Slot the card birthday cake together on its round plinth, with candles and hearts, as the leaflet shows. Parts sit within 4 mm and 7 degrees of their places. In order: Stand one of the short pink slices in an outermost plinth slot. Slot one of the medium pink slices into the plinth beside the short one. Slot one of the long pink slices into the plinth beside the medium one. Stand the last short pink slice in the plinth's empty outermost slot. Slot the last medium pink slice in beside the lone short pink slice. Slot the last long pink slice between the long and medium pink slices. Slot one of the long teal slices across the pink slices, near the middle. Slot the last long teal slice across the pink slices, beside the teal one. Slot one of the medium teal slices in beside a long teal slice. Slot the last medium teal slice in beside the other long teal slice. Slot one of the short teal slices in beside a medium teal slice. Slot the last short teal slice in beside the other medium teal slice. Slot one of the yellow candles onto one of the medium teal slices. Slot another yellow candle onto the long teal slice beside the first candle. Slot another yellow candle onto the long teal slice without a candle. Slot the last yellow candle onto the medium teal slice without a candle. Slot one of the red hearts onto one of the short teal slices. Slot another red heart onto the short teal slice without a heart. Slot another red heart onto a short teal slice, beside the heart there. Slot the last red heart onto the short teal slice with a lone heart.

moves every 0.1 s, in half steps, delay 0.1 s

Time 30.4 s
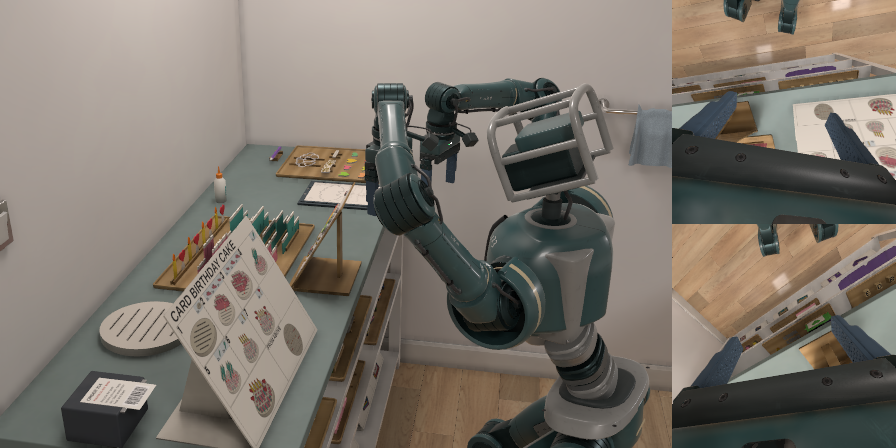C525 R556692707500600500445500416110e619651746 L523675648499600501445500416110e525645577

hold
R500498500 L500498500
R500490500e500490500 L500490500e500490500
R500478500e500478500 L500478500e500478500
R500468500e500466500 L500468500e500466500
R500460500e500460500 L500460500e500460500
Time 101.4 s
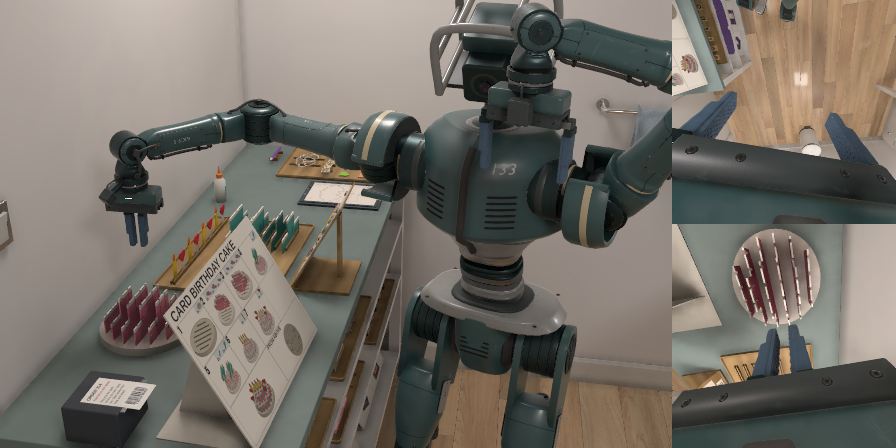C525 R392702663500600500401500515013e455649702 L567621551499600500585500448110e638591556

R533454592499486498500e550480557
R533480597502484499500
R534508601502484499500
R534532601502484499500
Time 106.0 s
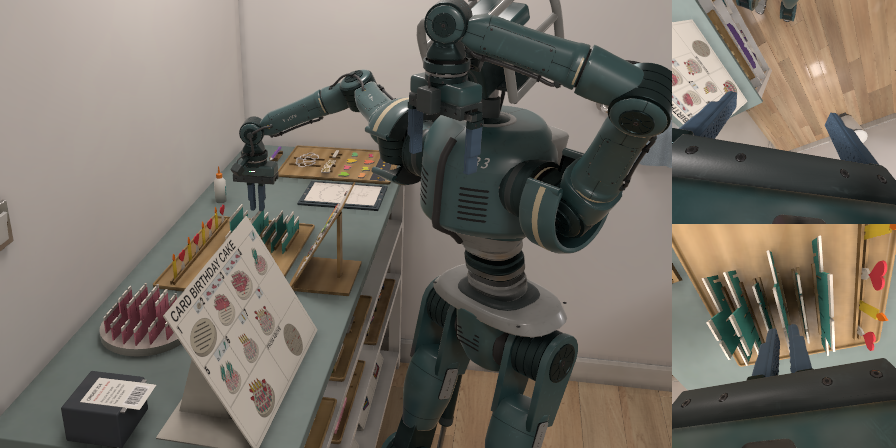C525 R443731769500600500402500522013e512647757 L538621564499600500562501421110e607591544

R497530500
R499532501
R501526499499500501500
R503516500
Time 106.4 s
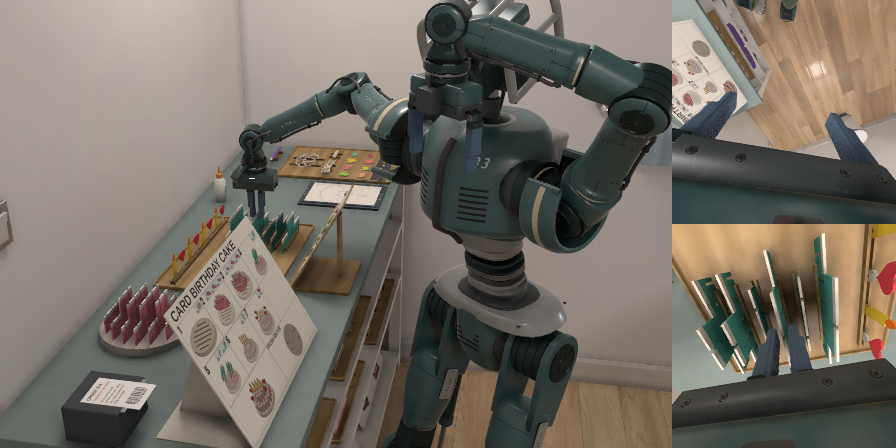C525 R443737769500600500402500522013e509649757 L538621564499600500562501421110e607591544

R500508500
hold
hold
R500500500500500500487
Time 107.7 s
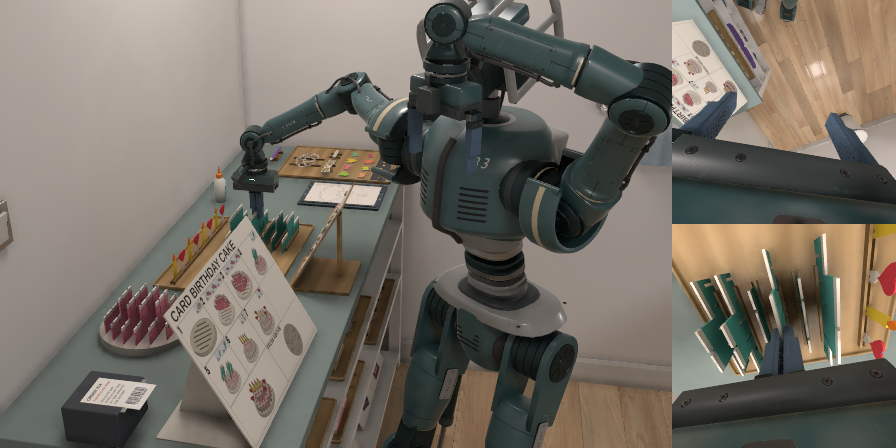C525 R443735769499600499402499522003e510648757 L538621564499600500562500421110e607591544

R499404496e524482505
R496400487500502500500
R483424461500514500500
R471452434501526499500
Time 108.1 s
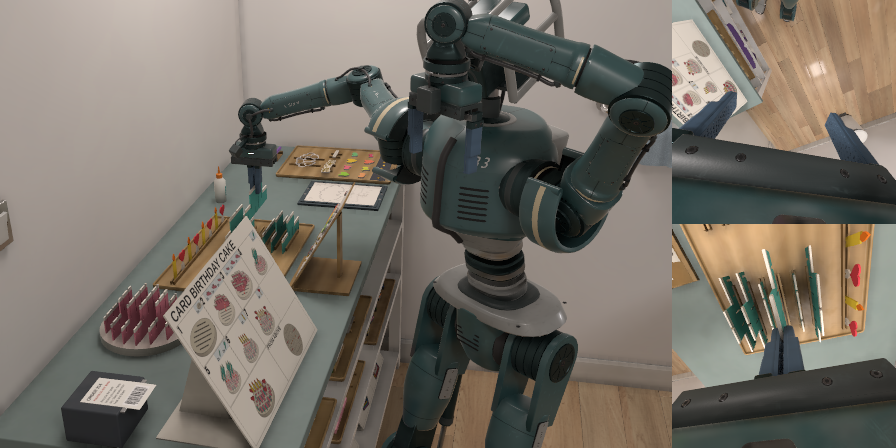C525 R442716768499600500403499523003e516644758 L538621564499600500562500421110e607591544

R458478413499534499500
R454492403499538499500e456506489
R456498398500538500500e452512487
R455498397500538500500e445514483
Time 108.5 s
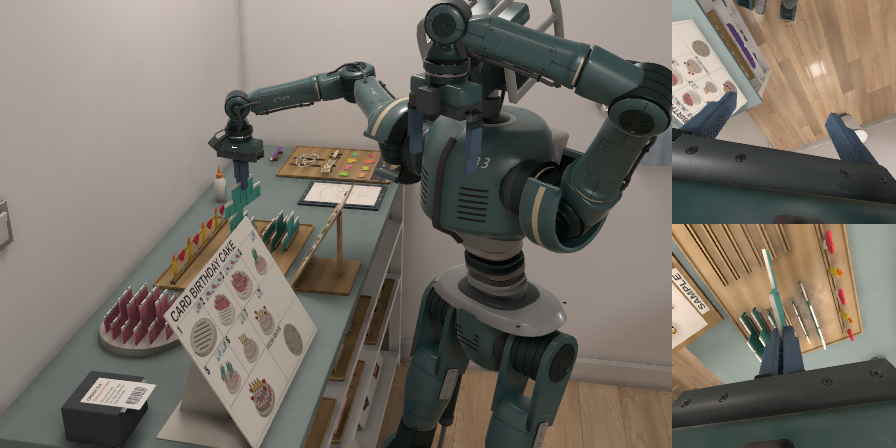C525 R435709751500600500410500545003e509642756 L538621564499600500562500421110e607591544

R454498400500538500500e441512479
R453498398499538501500e437516474
R456498398499538501500e437522471
R456496398499538501500
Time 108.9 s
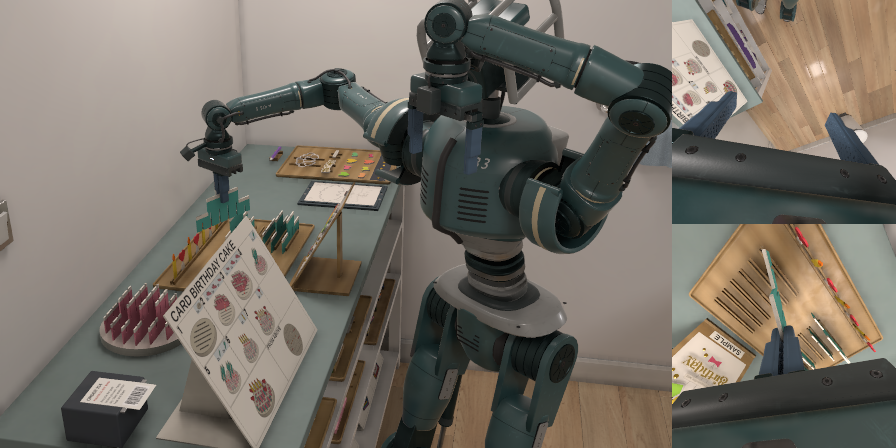C525 R425709729500600500426500568003e497645752 L538621564499600500562500421110e607591544

R454496400500538500500
R454498400500538500500
R454498400501538501500
R454496400501538501500
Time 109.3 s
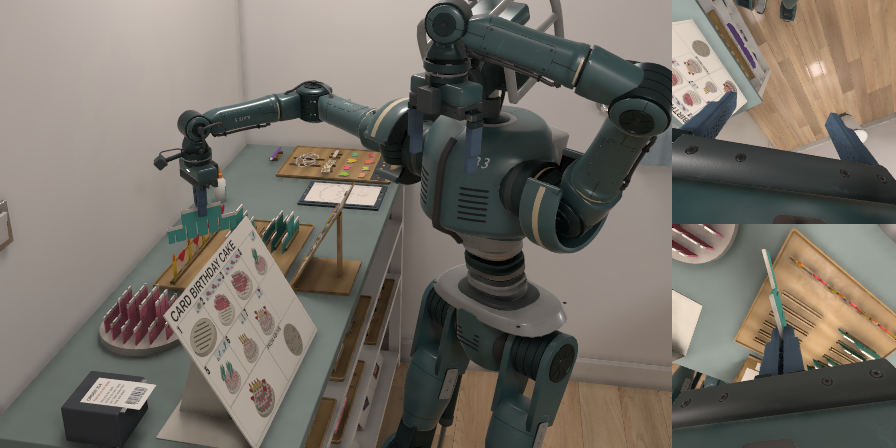C525 R416708707500600499448501586003e482651743 L538621564499600500562500421110e607591544

R455496397499538501500
R456498398499538501500
R454498400500538500500
R454496400500538500500
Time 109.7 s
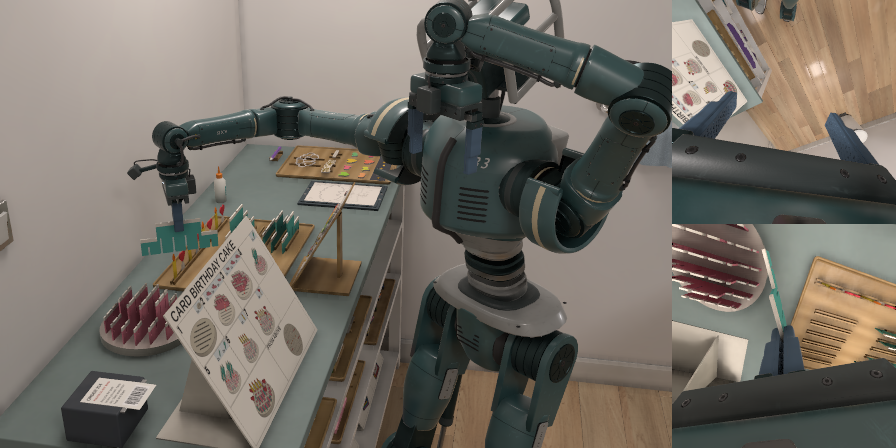C525 R405707682500600499478501598003e465658723 L538621564499600500562500421110e607591544

R456496398501538501500e453504407
R457498400500538503500
R458498410500536503500
R465502423500532500500
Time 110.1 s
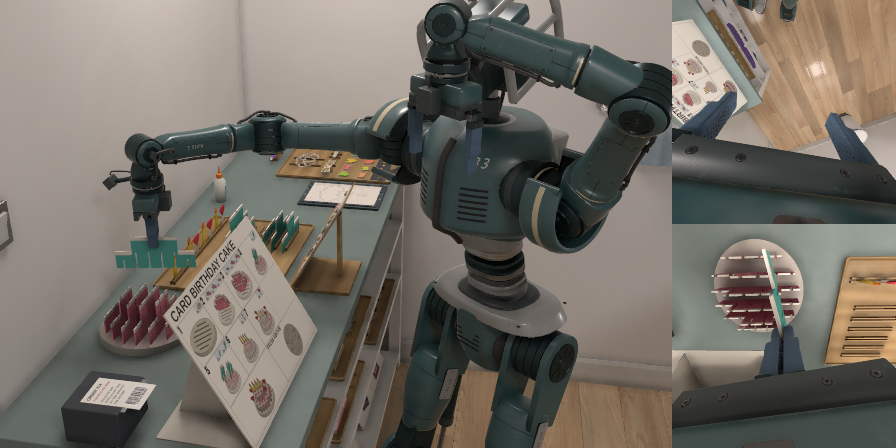C525 R397706663500600499503501600003e457659708 L538621564499600500562500421110e607591544

R476510446500522500500
R484516466
R492516486500502503500
R497514497
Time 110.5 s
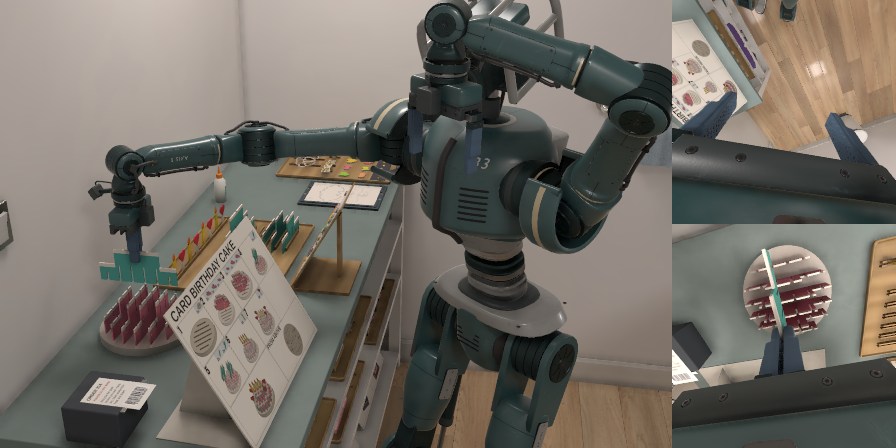C525 R391708650500600499520500598003e454659692 L538621564499600500562500421110e607591544

R500512500
R500510500
hold
hold
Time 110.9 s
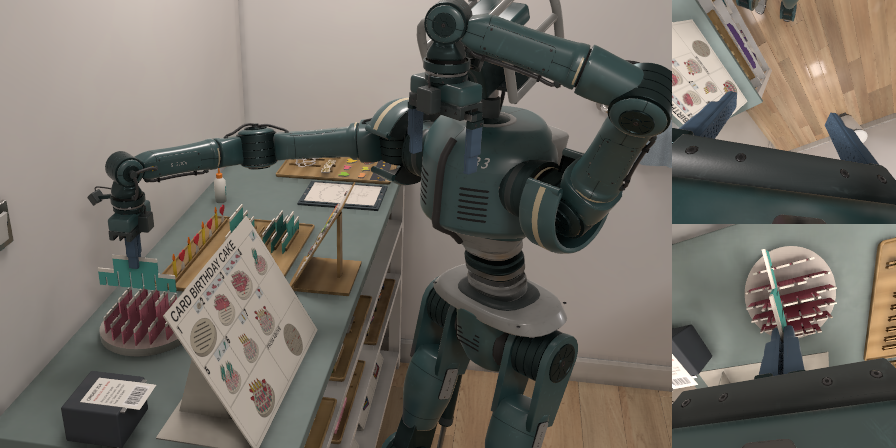C525 R391711650499600500520501598003e454660692 L538621564499600500562500421110e607591544

hold
R503510500499500499500
R506522500
R503526500
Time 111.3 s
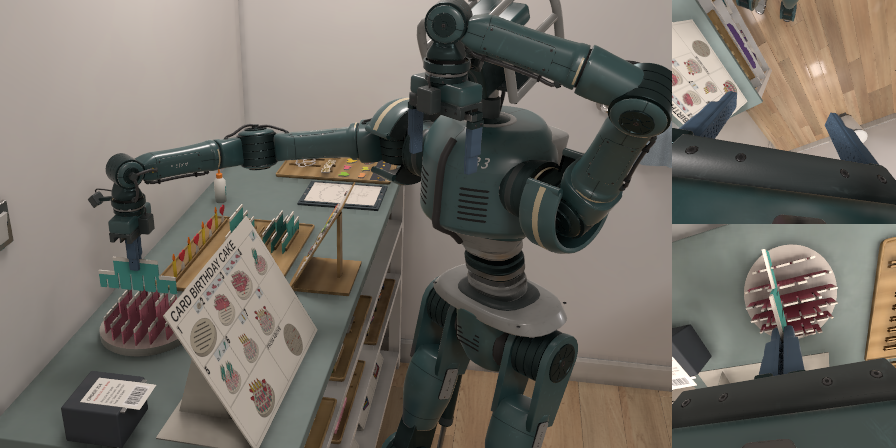C525 R391712650500600499520501598003e454660692 L538621564499600500562501421110e607591544

R501522499
R501520499
R501520499
R500524500
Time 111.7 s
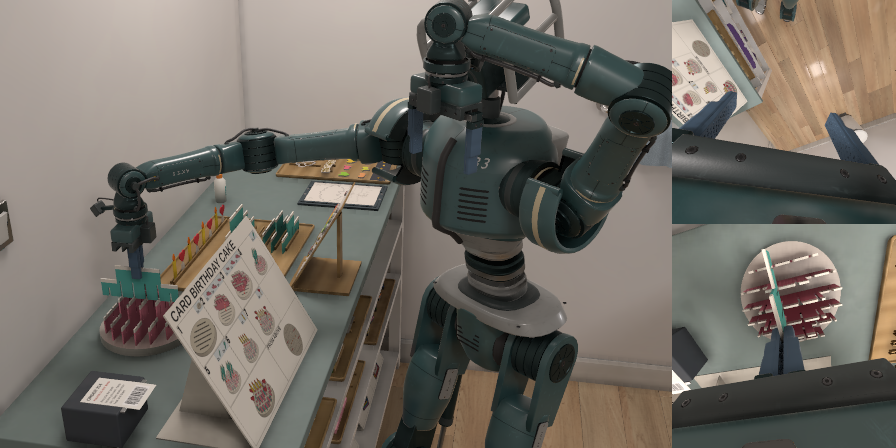C525 R392717650500600499520501598003e454663692 L538621564499600500562501421110e607591544

R500530500
R500532500
R500532500
R500530503
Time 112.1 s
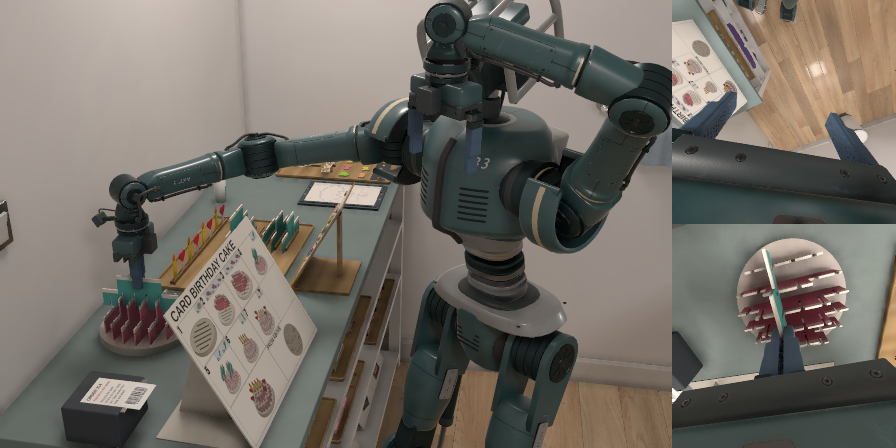C525 R392725649500600499520501598003e455666691 L538621564499600500562501421110e607591544

R500530503
R500532500
R500532500
R500526500
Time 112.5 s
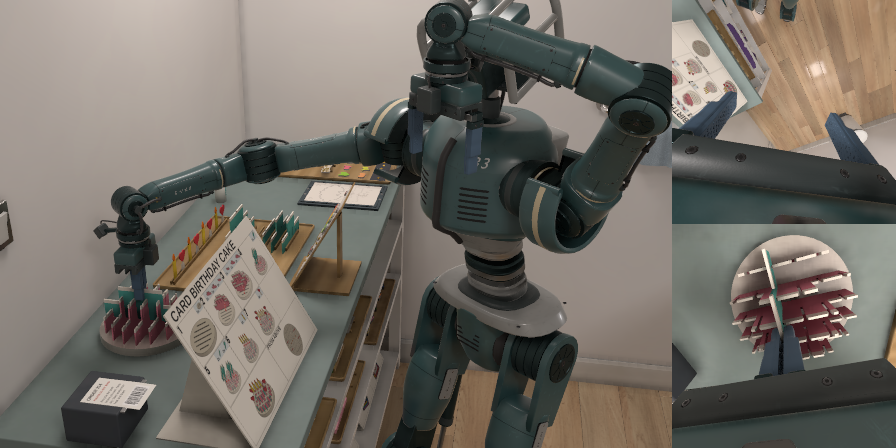C525 R391731650500600499520501598003e455668690 L538621564499600500562500421110e607591544

R500522500
R500518500
R500512500
hold
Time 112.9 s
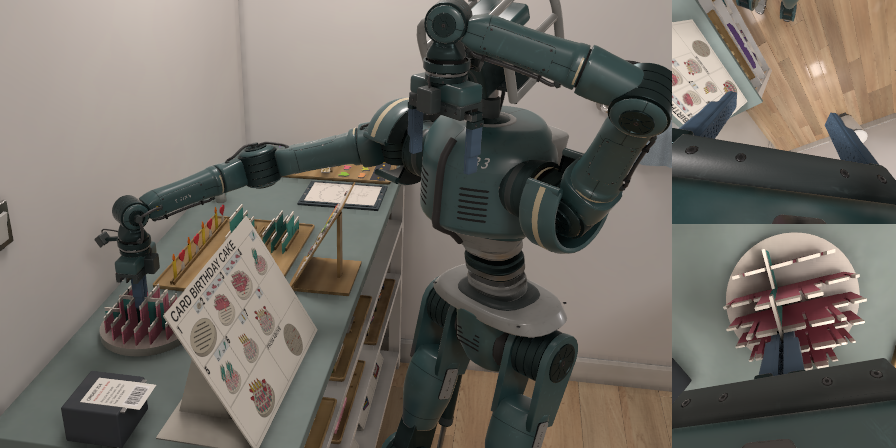C525 R391735650500600499520501598003e455670689 L538621564499600500562501421110e607591544

hold
hold
R500500500
hold
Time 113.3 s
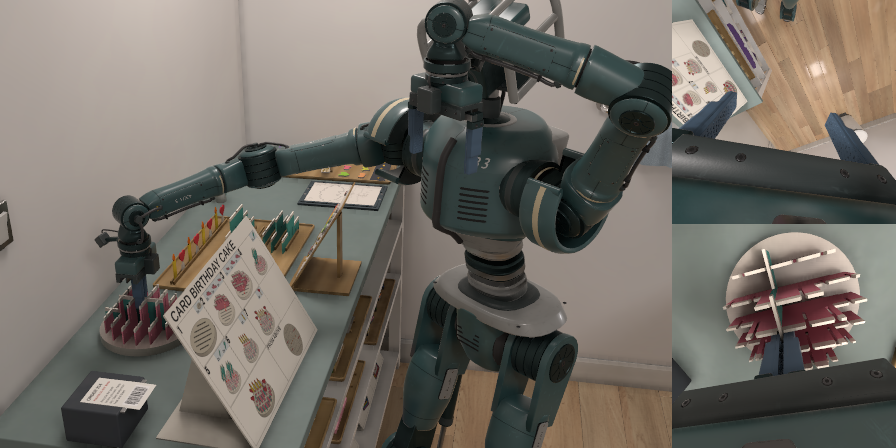C525 R391735650500600499520501598003e455670689 L538621564499600500562500421110e607591544

hold
hold
R500500500500500500511
hold
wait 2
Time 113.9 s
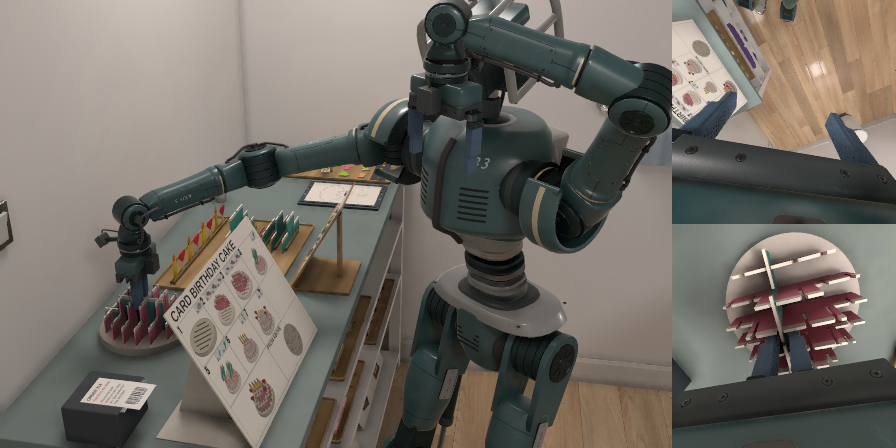C525 R391735650500600499520501598014e455670689 L538621564499600500562501421110e607591544

R500492500
R500472500
R503448506500498500500
R508428523500492500500
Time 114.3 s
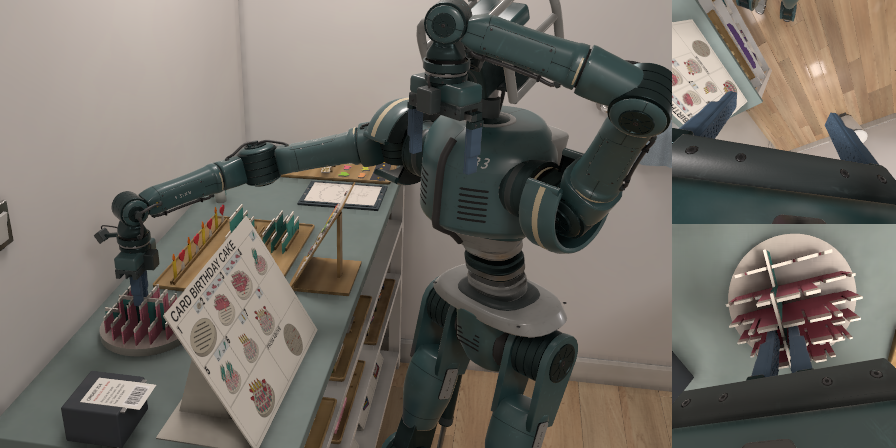C525 R392729650500600499519501598014e455667691 L538621564499600500562500421110e607591544

R514420544499484499500
R519426567499476499500
R525438581501470499500
R527444587501468499500
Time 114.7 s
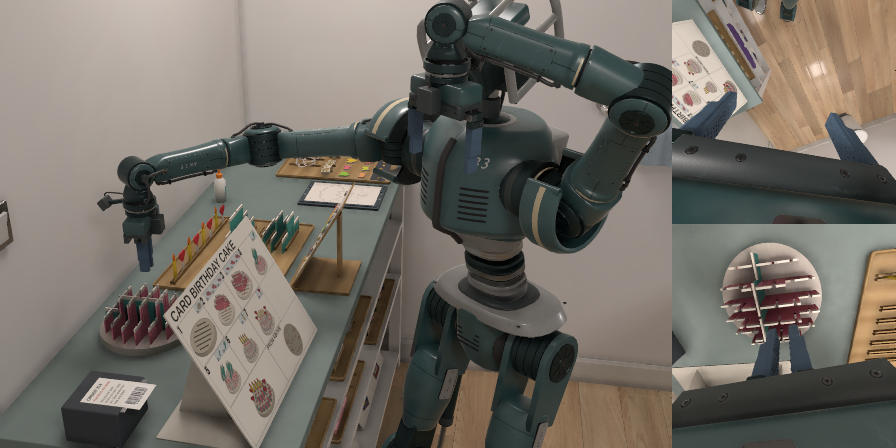C525 R396713663500600499503501600014e457661707 L538621564499600500562501421110e607591544

R527444587499468499500
R526442588499468499500
R526444588501468499500
R527450590501468499500
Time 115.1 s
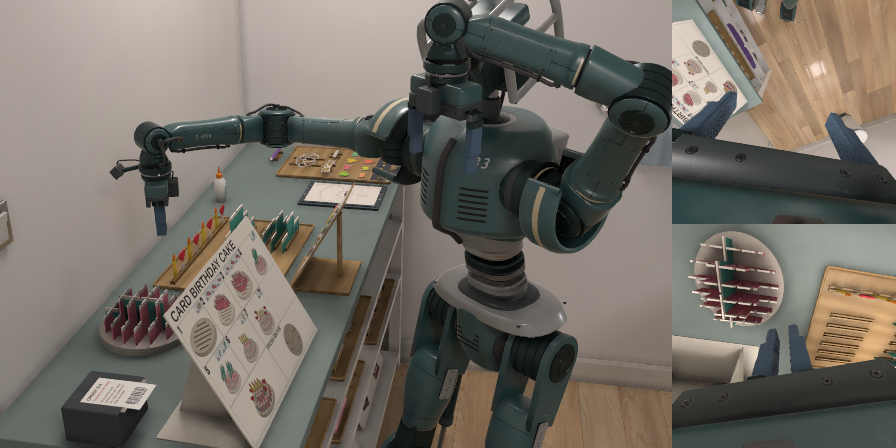C525 R401701682500600499479501598014e465656723 L538621564499600500562501421110e607591544

R530456593500466497500
R531464597499466499500
R531474600500464500500
R531486603500464500500
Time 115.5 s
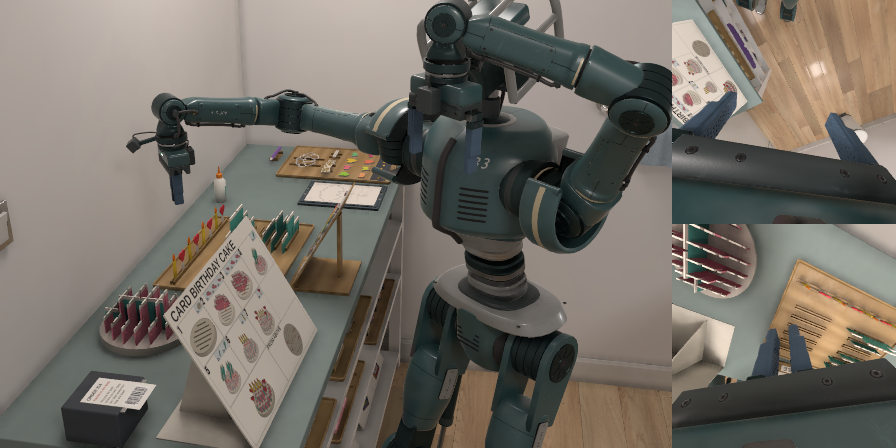C525 R408693703500600499454501589014e475653736 L538621564499600500562501421110e607591544

R531498603501462499500
R530510601501462499500
R531520600500464500500
R530530598500464500500
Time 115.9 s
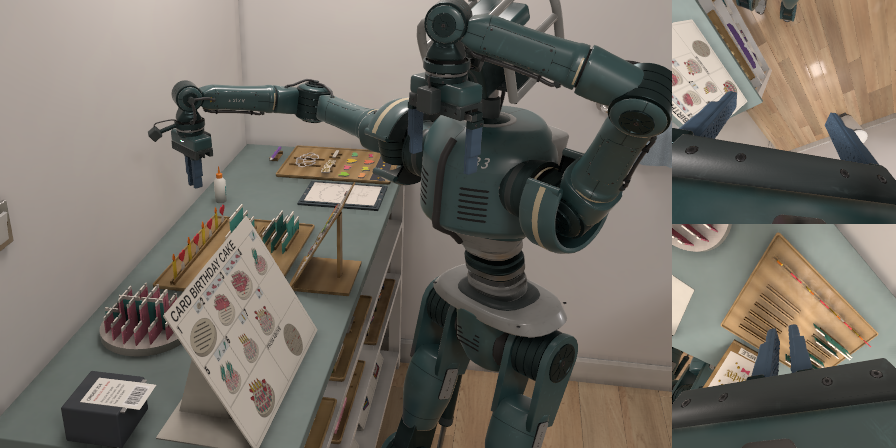C525 R414694723500600500434501575014e483650744 L538621564499600500562501421110e607591544

R530540596500464500500e545492529
R530548593500466500500
R529554591500468500500
R527556590501468499500
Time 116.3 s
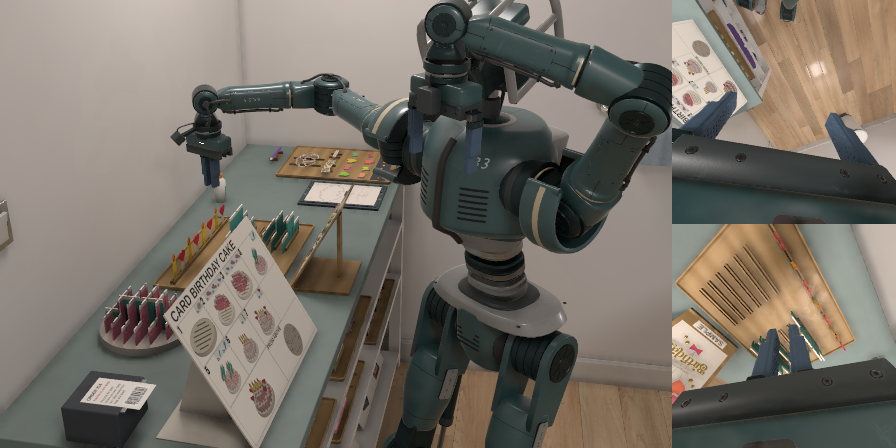C525 R420703743500600500417500556014e494648750 L538621564499600500562501421110e607591544

R526556588500468500500
R527556587500468500500
R528556584500468500500
R524560574500472500500
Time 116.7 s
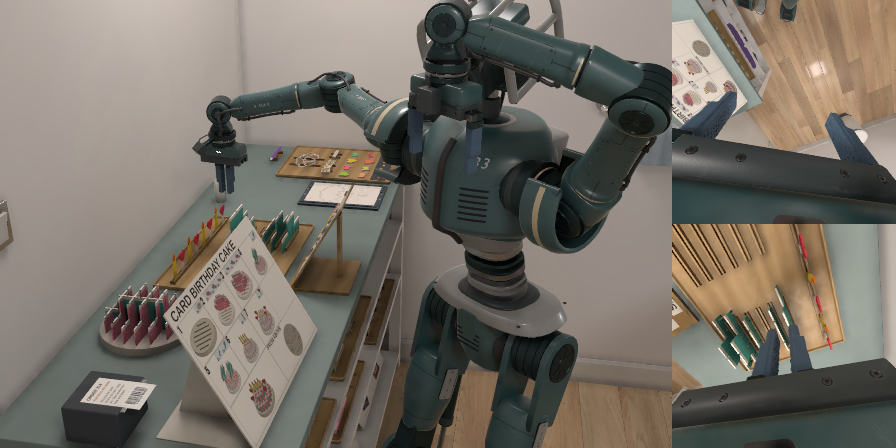C525 R426716762501600500406501535014e499647753 L538621564499600500562501421110e607591544

R518560557500478500500
R509556530
R504544510e492514497
R501528501
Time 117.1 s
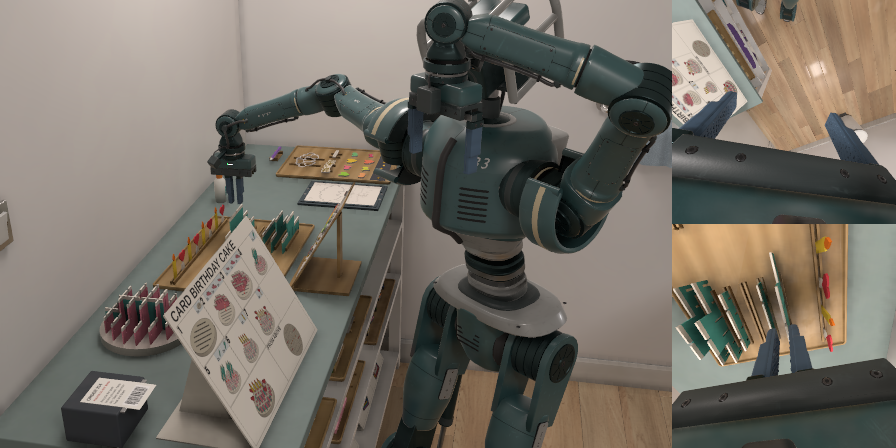C525 R429729772501600499403501522014e497648752 L538621564499600500562501421110e607591544

R500514500
hold
hold
R500500500
hold
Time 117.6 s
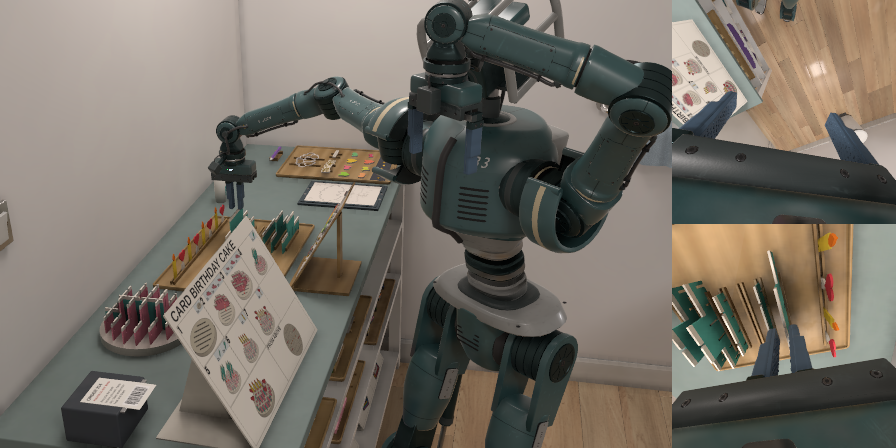C525 R429731772501600500403501523014e496650752 L538621564499600500562500421110e607591544

R500504500
R497512500501498501500
R497522500
R499530501
R499530501
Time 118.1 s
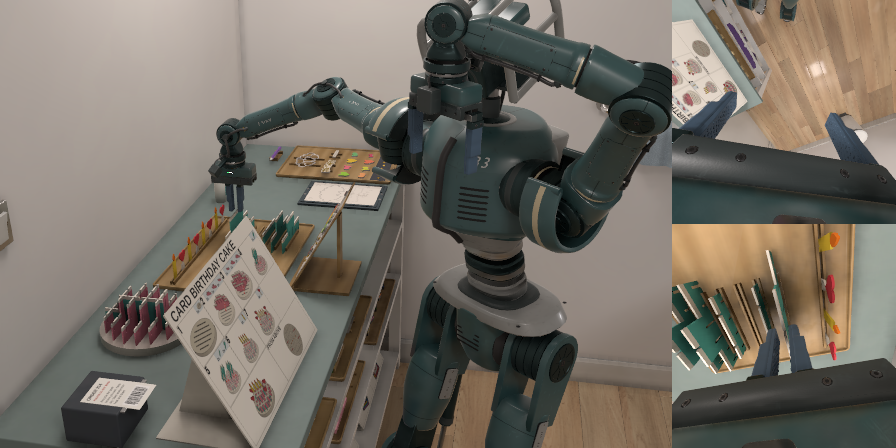C525 R428734772500600500402500522014e495650751 L538621564499600500562501421110e607591544

R500524500
R500514500
R500506500
hold
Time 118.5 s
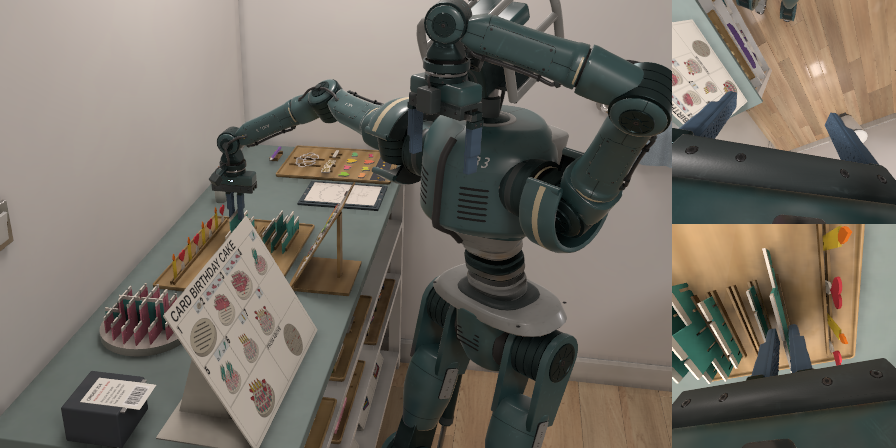C525 R428739772500600500402500522014e493652750 L538621564499600500562501421110e607591544

hold
R500500500500500500487
hold
hold
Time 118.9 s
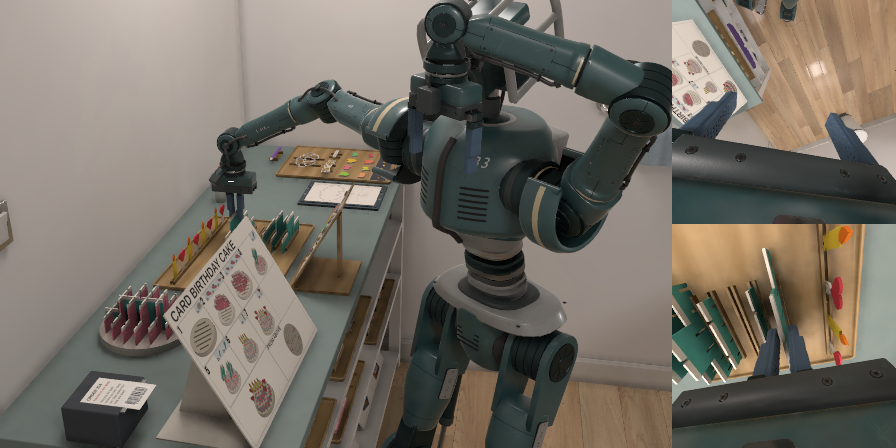C525 R428739772500600500402500522008e493652750 L538621564499600500562500421110e607591544

hold
hold
hold
R500482500
R500464500
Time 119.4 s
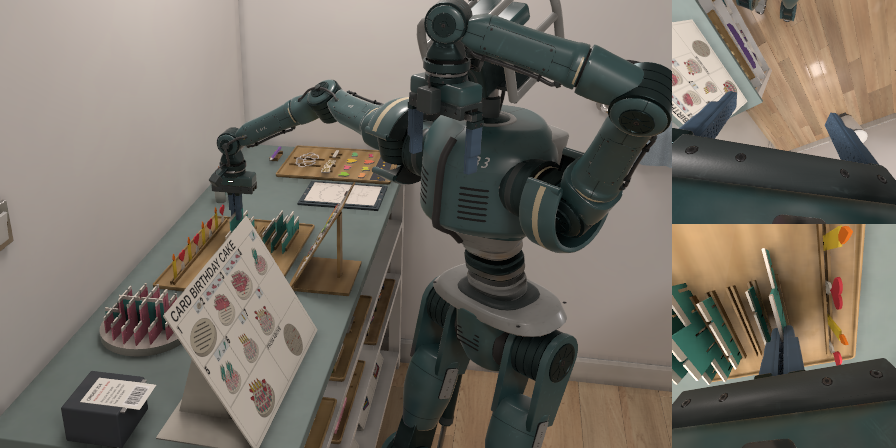C525 R428739772500600500402500522003e493652750 L538621564499600500562500421110e607591544

R500442500
R500422497
R500404494e532484514
R497400489500502500500e527488511
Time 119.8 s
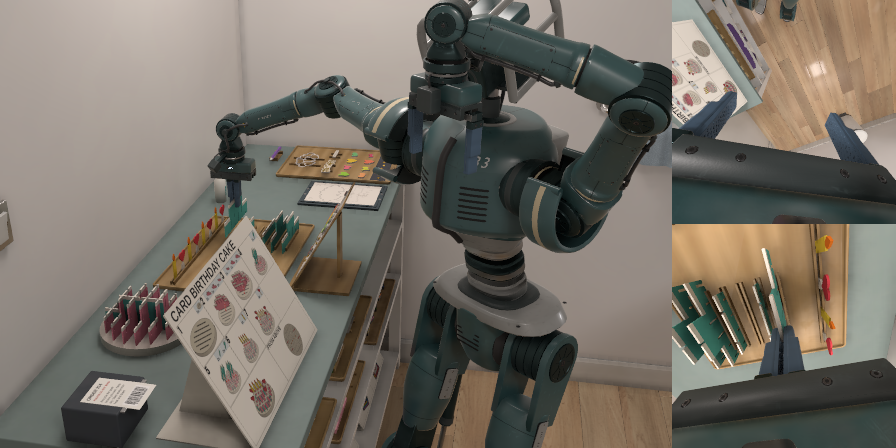C525 R428727772500600500402500522003e497649752 L538621564499600500562500421110e607591544

R488422464499514501500
R480452436500526500500
R471478414499534499500
R470494404499536499500
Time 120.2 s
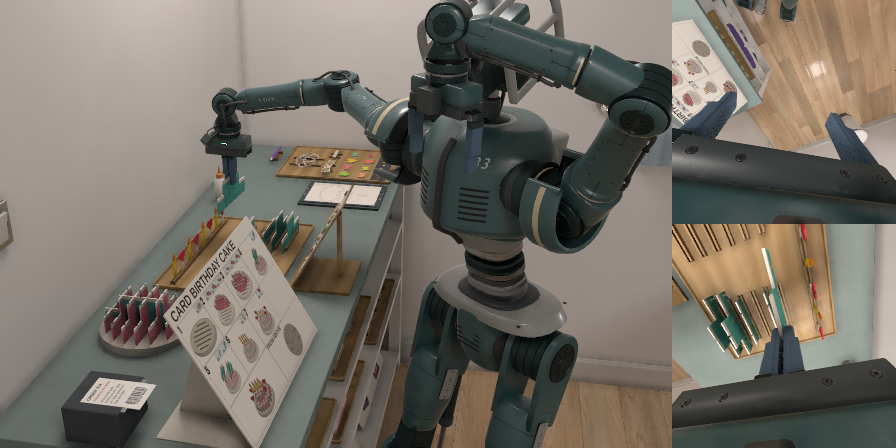C525 R426710765499600500405499531003e501646754 L539621564499600500562500421110e607591544

R469498400500538500500
R469498400500538500500
R469498400500538500500
R469498400499538501500
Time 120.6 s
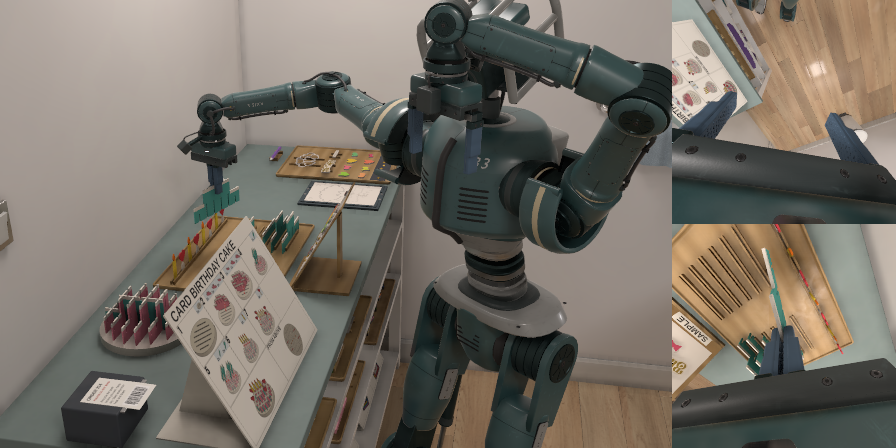C525 R420709744500600500417500556003e495647751 L538621564499600500562500421110e607591544

R470498399499538501500
R470498402500538500500
R470498402500538500500
R469498400500538500500
